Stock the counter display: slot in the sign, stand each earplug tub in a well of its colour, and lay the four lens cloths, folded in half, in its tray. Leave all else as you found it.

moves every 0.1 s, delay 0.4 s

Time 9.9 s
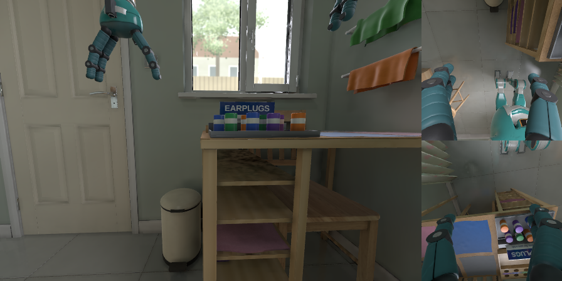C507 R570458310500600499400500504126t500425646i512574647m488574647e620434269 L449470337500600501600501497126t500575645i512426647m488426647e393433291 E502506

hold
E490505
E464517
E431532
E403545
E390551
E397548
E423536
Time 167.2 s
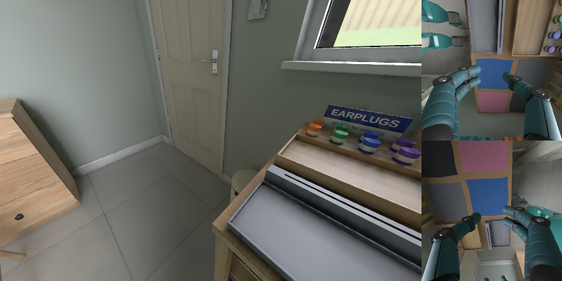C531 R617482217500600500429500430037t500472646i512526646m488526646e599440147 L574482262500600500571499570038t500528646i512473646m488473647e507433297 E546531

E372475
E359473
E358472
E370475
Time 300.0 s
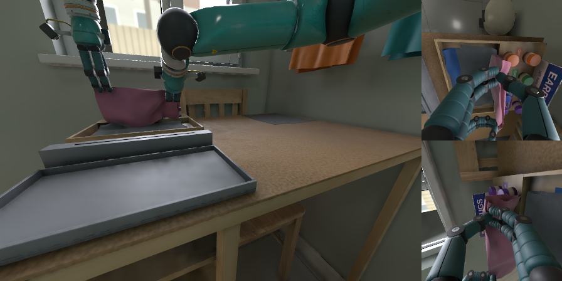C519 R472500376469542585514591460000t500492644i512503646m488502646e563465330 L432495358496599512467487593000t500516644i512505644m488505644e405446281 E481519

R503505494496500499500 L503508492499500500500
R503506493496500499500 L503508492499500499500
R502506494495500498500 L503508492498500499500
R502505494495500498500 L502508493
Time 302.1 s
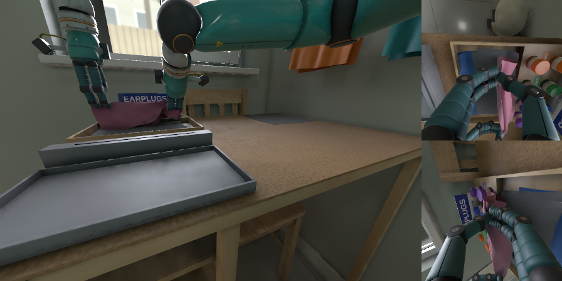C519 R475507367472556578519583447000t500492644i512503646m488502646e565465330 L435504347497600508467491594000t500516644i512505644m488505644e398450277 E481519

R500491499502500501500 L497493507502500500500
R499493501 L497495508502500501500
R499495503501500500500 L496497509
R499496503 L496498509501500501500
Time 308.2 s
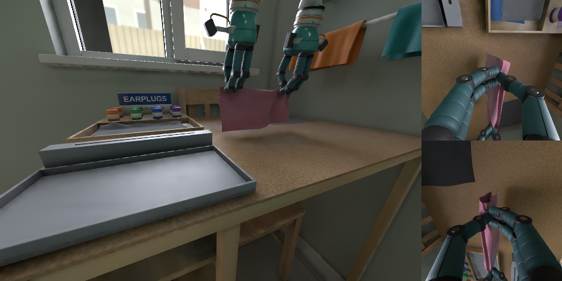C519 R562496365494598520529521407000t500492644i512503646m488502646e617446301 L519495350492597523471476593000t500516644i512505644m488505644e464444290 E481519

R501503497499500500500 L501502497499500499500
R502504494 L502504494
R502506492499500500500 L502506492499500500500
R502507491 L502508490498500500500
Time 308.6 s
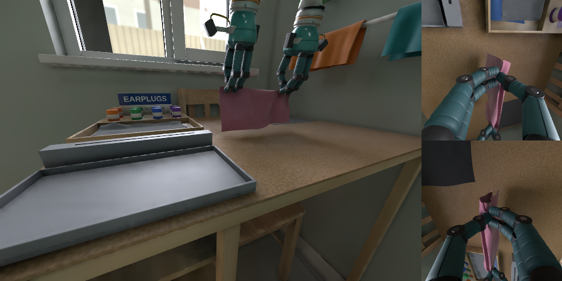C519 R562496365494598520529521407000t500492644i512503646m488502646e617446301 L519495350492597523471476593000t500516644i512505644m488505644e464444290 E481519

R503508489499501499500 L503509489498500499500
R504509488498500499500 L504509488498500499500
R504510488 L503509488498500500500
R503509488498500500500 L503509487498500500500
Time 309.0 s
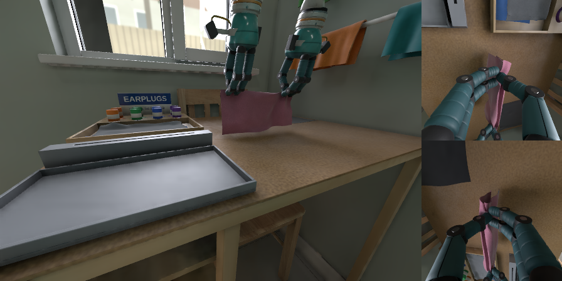C519 R562499362494598519529520406000t500492644i512503646m488502646e618446299 L520497347493597522471477593000t500516644i512505644m488505644e463444290 E481519

R503509488 L503509487497500499500
R503509489498500499500 L503509488
R503509489 L504509488498500499500
R503508488498500499500 L504509488498500499500
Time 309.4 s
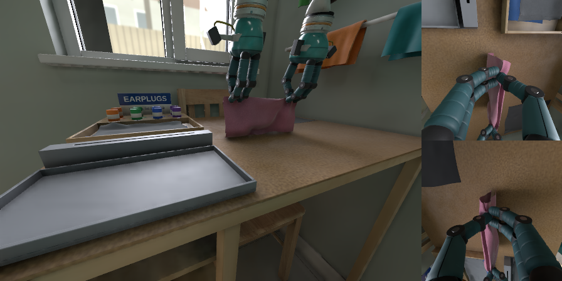C519 R559505355494598517531518407000t500492644i512503646m488502646e617447296 L516503340493598519469480593000t500516644i512505644m488505644e457448288 E481519

R504508488 L503509488498500499500
R504508489498500500500 L503509488498499500500
R503508488498499500500 L503509487498499500500
R503508488498499499500 L504509487498500499500
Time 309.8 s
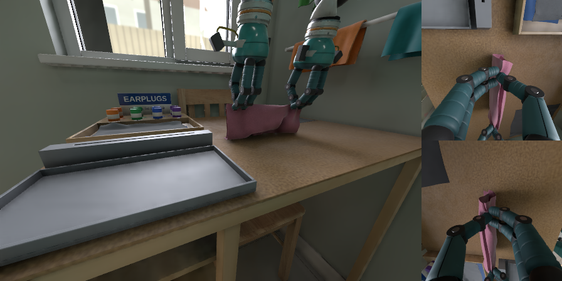C519 R560508350495599514531515406000t500492644i512503646m488502646e618447293 L518507334495599516469483594000t500516644i512505644m488505644e455449288 E481519

R504508488498500499500 L503509488498500499500
R503508488498500499500 L503509488
R503508488 L503509488498499500500
R503508489498499500500 L503509488498499499500
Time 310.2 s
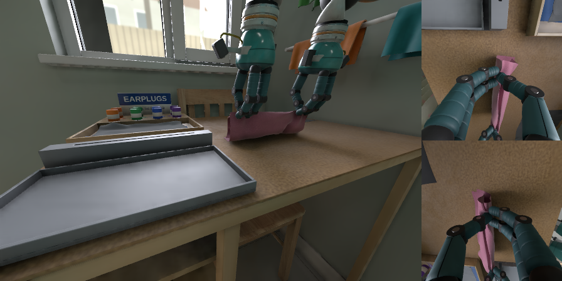C519 R566510346496599511530512405000t500492644i512503646m488502646e624444291 L524509331496599513470486594000t500516644i512505644m488505644e458449292 E481519

R503508489 L504509487498500499500
R503508488498500499500 L503508487498500499500
R504507488498500499500 L504508487498500499500
R504506488498499499500 L503507487497499500500
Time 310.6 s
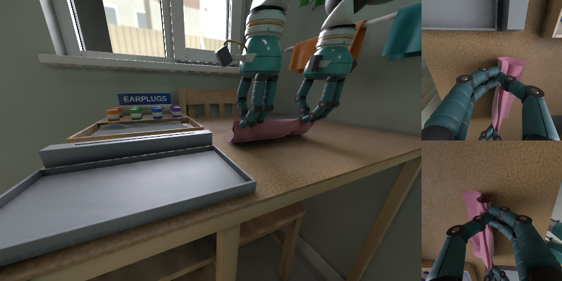C519 R568513341497600509530510405000t500492644i512503646m488502646e625444288 L525513326496599511469488595000t500516644i512505644m488505644e457451293 E481519

R503505487498499499500 L504506486497499500500
R503504487498500499500 L504505486498499499500
R504504487498500500500 L504505486498500499500
R504504487497499500500 L503505487497500499500m500509495
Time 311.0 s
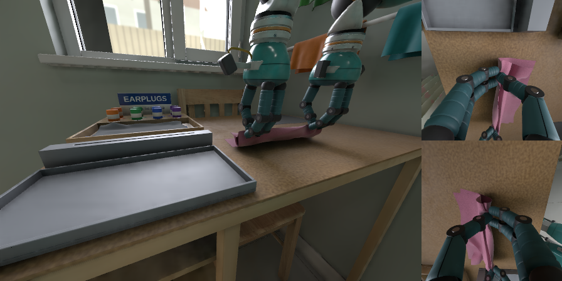C519 R569517335498600506531506405000t500492644i512503646m488502646e626443286 L527517320498600508469492595000t500516644i512505644m488505644e456453293 E481519

R503504488497499499500 L504505487497499499500
R502503490 L503505489497499499500
R502503491499500499500 L502504490
R502502493 L502502492
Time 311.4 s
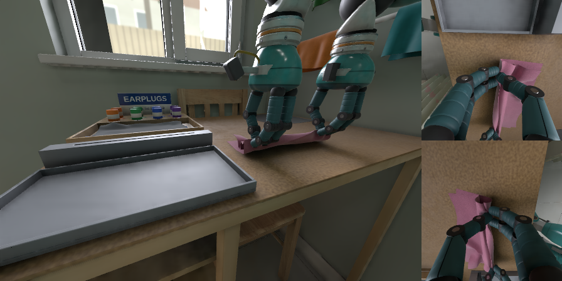C519 R570519330499600504532504405000t500492644i512503646m488502646e627442283 L528519314498600505468495595000t500516644i512505644m488505644e456455293 E481519

R501501495499500500500 L502502495499500500500
R501501497 L501501497
hold
L500500500
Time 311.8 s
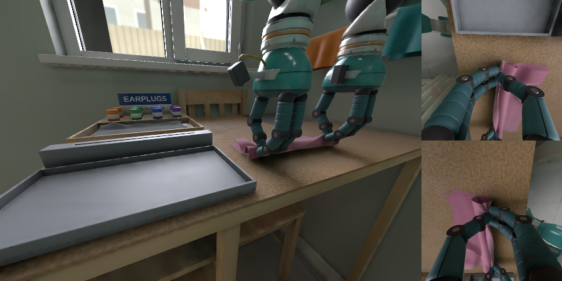C519 R572520325500600500533500405000t500492644i512503646m488502646e628441281 L530521308500600501467499595000t500516644i512505644m488505644e456456293 E481519

hold
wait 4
Li500509495m500508496
L500499500t500493497i500498498m500498499
L500499501t500502501i500483502m500482502
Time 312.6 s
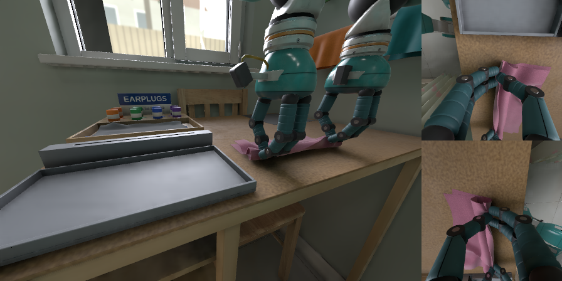C519 R572521324500600500533500405000t500492644i512503646m488502646e628441280 L530522307500600500467500595000t500516644i512504644m488505644e456457293 E481519

L500498502500501500500t500507502i500477502m500477502
L500498502i500477502m500477502
L500498502500501500500i500486501m500486501
L500498502
L500498501500501499500i500498500m500498500
L500499501
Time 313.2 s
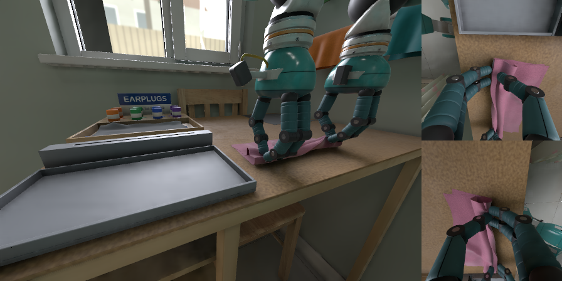C519 R572520324500600500533500405000t500492644i512503646m488502646e628441280 L530521308500600500468500595015t500519645i512488646m488488646e456457293 E481519

L500499501500501500500
L500499501
L500499501
hold
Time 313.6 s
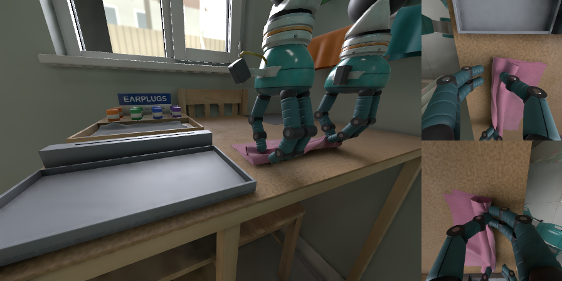C519 R572521324500600500533500405000t500492644i512503646m488502646e628441280 L530520308500600500470500595028t500523645i512478646m488478646e456456293 E481519

hold
hold
hold
hold
hold
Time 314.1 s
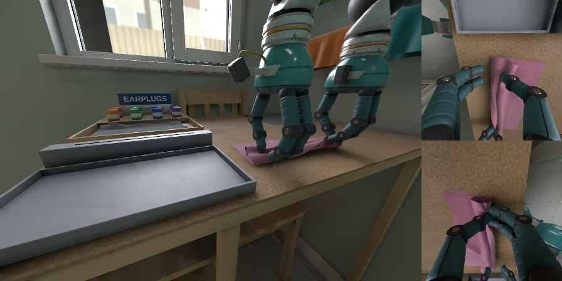C519 R572521324500600500533500405000t500492644i512503646m488502646e628441280 L530520309500600500470500595028t500523645i512478646m488478646e456456293 E481519

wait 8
L500497501
L500495503499500500500
L499493506498500499500
L498492507498500499500
L496493511
L496495514499500500500
L495499515
L496503514
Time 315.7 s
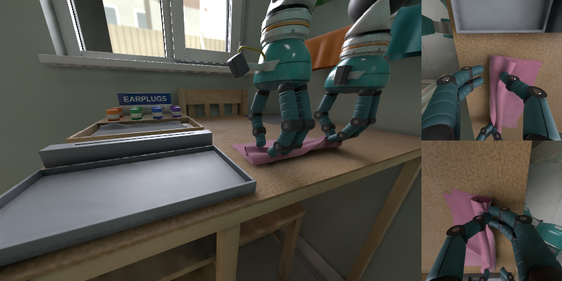C519 R572521324500600500533500405000t500492644i512503646m488502646e628441280 L530518310501600498470502595028t500523645i512478646m488478646e456456293 E481519

L497508510
L499512504
L500512501
L500511500
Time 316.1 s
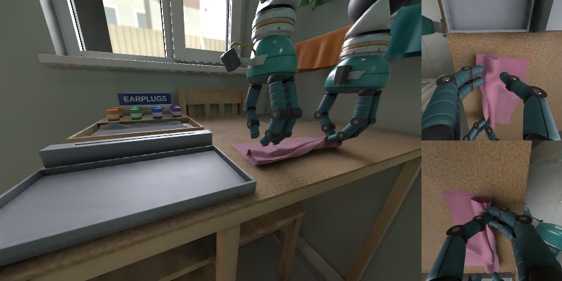C519 R572521324500600500533500405000t500492644i512503646m488502646e628441280 L528516316501600496470504595028t500523645i512478646m488478646e456455293 E481519

L500509500
L500506500
hold
hold
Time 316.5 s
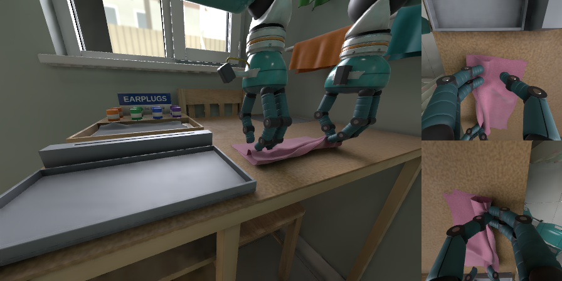C519 R572521324500600500533500405000t500492644i512503646m488502646e628441280 L527520318501600496470504595028t500523645i512478646m488478646e456458293 E481519

hold
hold
L500500499
L501500497
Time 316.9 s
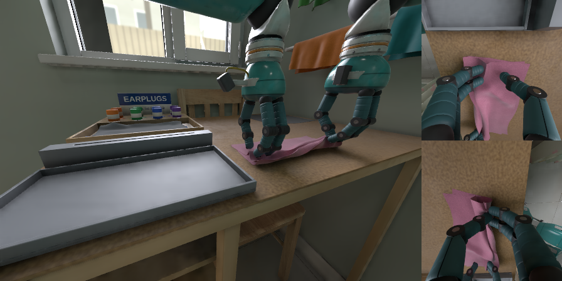C519 R572521324500600500533500405000t500492644i512503646m488502646e628441280 L527523318501600496470504595028t500523645i512478646m488478646e456459293 E481519

L502500495
L502500493
L502500492
L503500492
L503500492
L503500491
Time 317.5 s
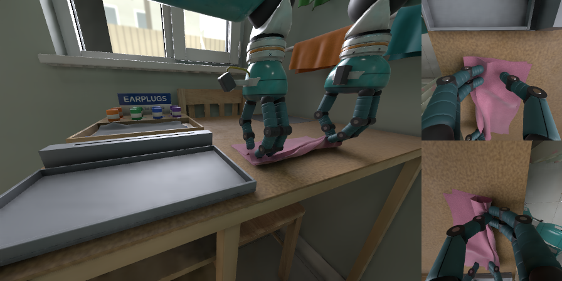C519 R572520324500600500533500405000t500492644i512503646m488502646e628441280 L528523317501600496470504595028t500523645i512478646m488478646e456459293 E481519

L503500491
L503500491
L503500491
L503500492
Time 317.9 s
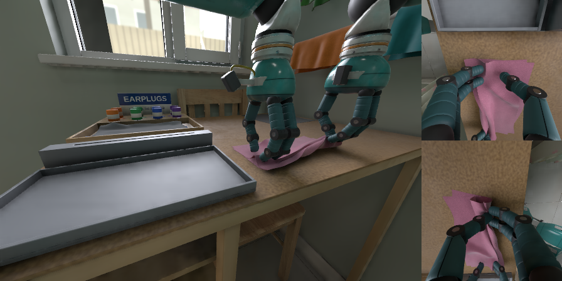C519 R572521324500600500533500405000t500492644i512503646m488502646e628441280 L529523314501600497470504595028t500523645i512478646m488478646e456459293 E481519

L502500494
L502500495
L501500496
L501500497
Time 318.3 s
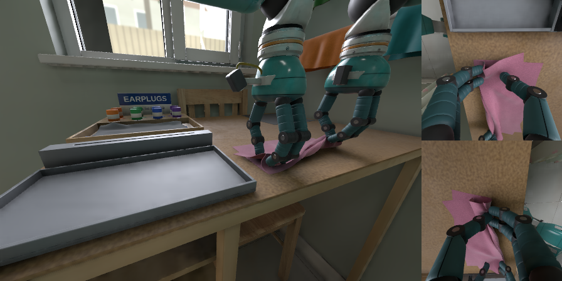C519 R572521324500600500533500405000t500492644i512503646m488502646e628441280 L530523310501600497470503595028t500523645i512478646m488478646e456459293 E481519

hold
L500500499
hold
L500500500
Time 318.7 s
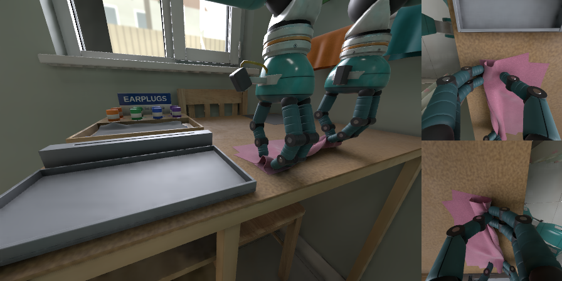C519 R572521324500600500533500405000t500492644i512503646m488502646e628441280 L531523307501600497470504595028t500523645i512478646m488478646e456459293 E481519

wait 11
L500500501500501500500
L500501501501502500500
L499501502502502500500
L499501503502502501500
L499501503502502501500
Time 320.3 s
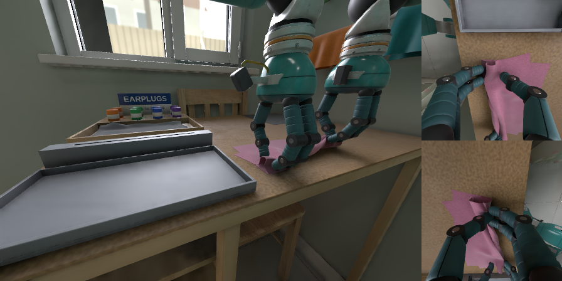C519 R572521324500600500533500405000t500492644i512503646m488502646e628441280 L531523307501600497470504595028t500523645i512478646m488478646e456459293 E481519

L500502502501502500500
L499502502501502500500
hold
L500500501
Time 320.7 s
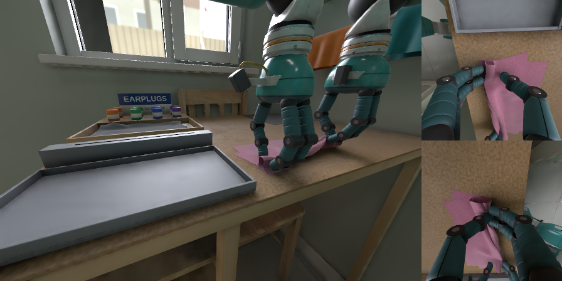C519 R572520324500600500533500405000t500492644i512503646m488502646e628441280 L531523308501600498473502596028t500523645i512478646m488478646e456458293 E481519

hold
hold
hold
hold
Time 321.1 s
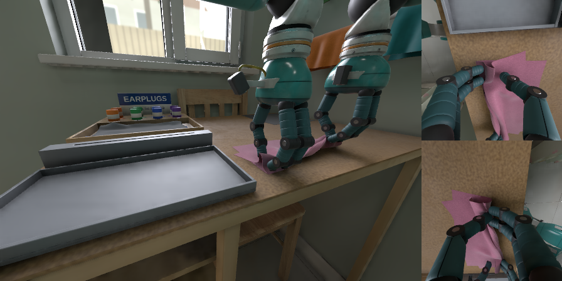C519 R572520324500600500533500405000t500492644i512503646m488502646e628441280 L530524309500600500475500597028t500523645i512478646m488478646e456458293 E481519

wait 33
L500501500
L500502500
hold
L500502500
hold
Lt500501500
hold
hold
Li500500501
L500502500
hold
hold
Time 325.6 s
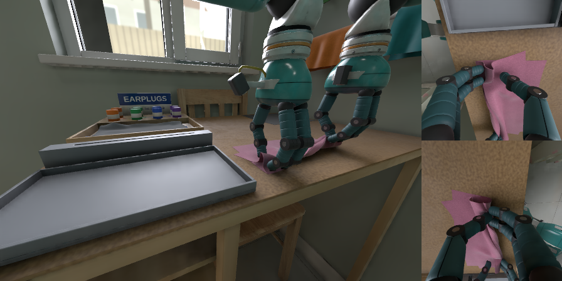C519 R572521324500600500533500405000t500492644i512503646m488501646e628441280 L530524309500600500475500597028t500523645i512478646m488478646e457458293 E481519

hold
hold
hold
Lt500500501
hold
Li500499501
hold
Lt500501500
hold
hold
Li500499500
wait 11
L500502500498500500500
L500502500497500499500
hold
hold
L500503501499500500500t500503500i500498500m500498500
L499503503t500513500i500490500m500489500
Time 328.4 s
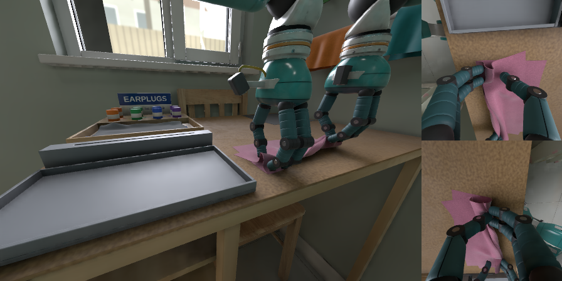C519 R572520324500600500533500405000t500492644i512503646m488501646e628441280 L530524309500600499475501597028t500523645i512478647m488478646e457459293 E481519

L499502504t500525500i500482500m500482500
L499502504500500500500t500529499i500478499m500482500
L499502504t500526498i500486499
L498502504t500517499i500495500
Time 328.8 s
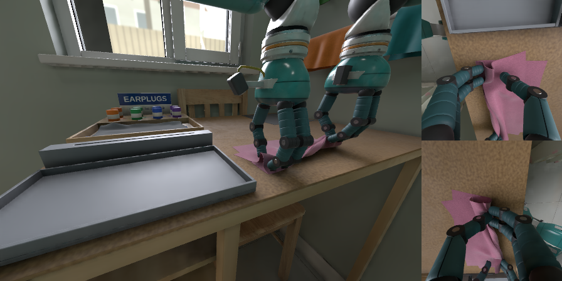C519 R572520324500600500533500405000t500492644i512503646m488501646e628441280 L530524309501600498475502597028t500523645i512477647m488478646e457459293 E481519

L498501504500500500500
L499500504t500502500
L499501503t500498501
L499501503t500495501
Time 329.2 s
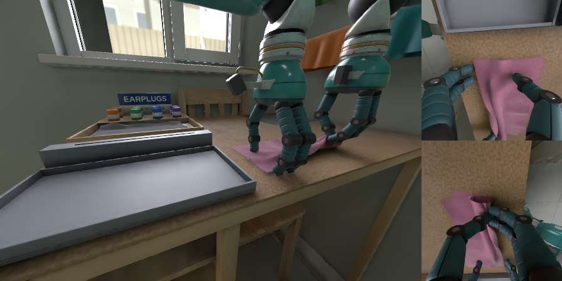C519 R572520324500600500533500405000t500492644i512503646m488501646e628441280 L530524310501600498475502597074t500549644i512457646m488459646e457459293 E481519

L499501503t500493501
L499501503500500500500t500493501
L499501503t500493501
L499501503500500500500t500493501
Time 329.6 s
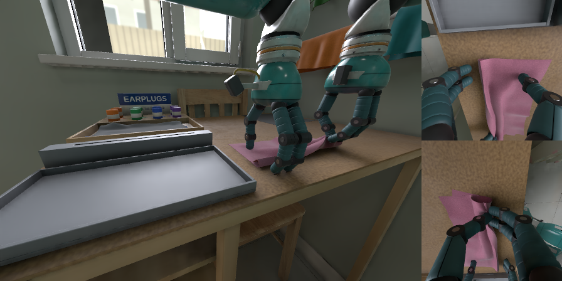C519 R572520324500600500533500405000t500492644i512503646m488501646e628441280 L530525312500600498475502597082t500556644i512457647m488457646e456459293 E481519

Lt500493501
Lt500494501
Lt500494500
hold
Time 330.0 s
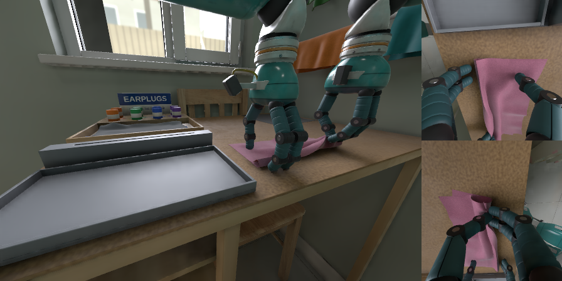C519 R572520324500600500533500405000t500492644i512503646m488501646e628441280 L529524313500600499476501597075t500549645i512457647m488457646e456459293 E481519

Lt500495500
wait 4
Lt500498500
L500501499
L500499499499499500500
L501496498
L501493499500499500500t500500499
L500492499500499500500t500502500
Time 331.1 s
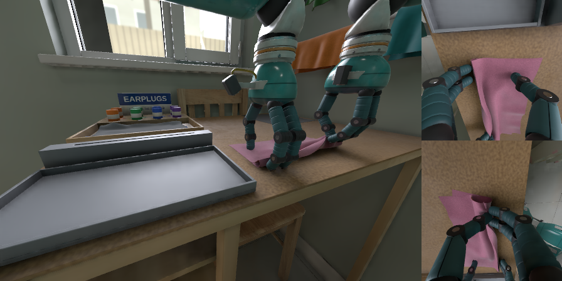C519 R572520324500600500533500405000t500492644i512503646m488501646e628441280 L529524314500600500476500597069t500543646i512457647m488457646e456459293 E481519

L500492499500498500500
L500493499t500502500
L500495500
L500497500
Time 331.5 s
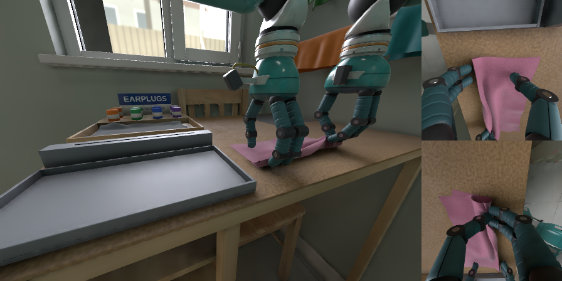C519 R572520324500600500533500405000t500492644i512503646m488501646e628441280 L529522314500600500474501597067t500542645i512457647m488457646e456458293 E481519

hold
hold
hold
hold
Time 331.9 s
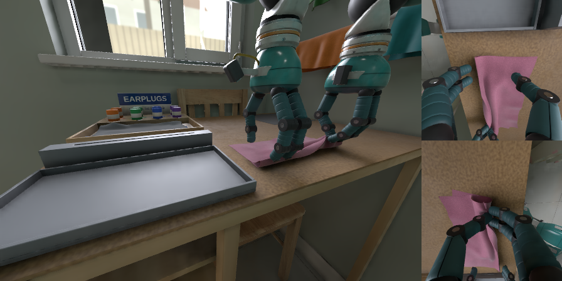C519 R572520324500600500533500405000t500492644i512503646m488501646e628441280 L529520313500600499473501596070t500544645i512457647m488457646e456457293 E481519

L501500499501499500500t500491500i500508500m500509500
Lt500488500i500512500m500512500
L501500498t500488500i500512500m500512500
L501500497501499501500t500488500i500512500m500512500
L501499496t500492500m500508500
L501499495501499500500t500495499i500505499m500504499
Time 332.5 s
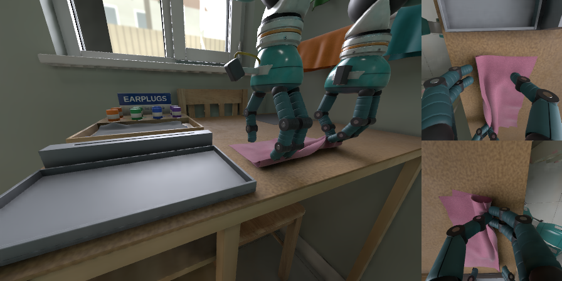C519 R572520324500600500533500405000t500492644i512503646m488501646e628441280 L529519313500600500472500596066t500542645i512458647m488459646e456456293 E481519

L501500495501499500500t500497500i500503500m500502500
L501500496501499501500t500496499i500503499m500503499
L501499496t500489497i500508498m500508498
L501499496501500500500t500499500i500501500m500500501
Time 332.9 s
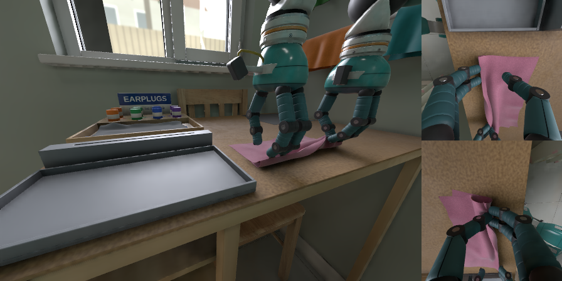C519 R572520324500600500533500405000t500492644i512503646m488501646e628441280 L530519312499600501471499596037t500527645i512473647m488474646e457456293 E481519

L501500496501499500500t500494499i500505499m500504500
L501500497501499500500t500504502i500499501m500499501
L501500498t500497500i500503500m500503500
L500500499t500504501i500498501m500499501
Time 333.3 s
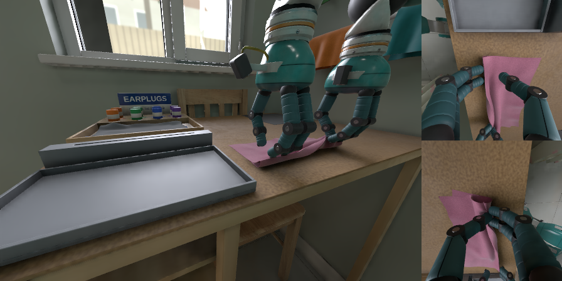C519 R572521324500600500533500405000t500492644i512503646m488501646e628441280 L530519310499600503470497595023t500519644i512479645m488479645e457455293 E481519

Lt500503501i500499501
hold
hold
hold
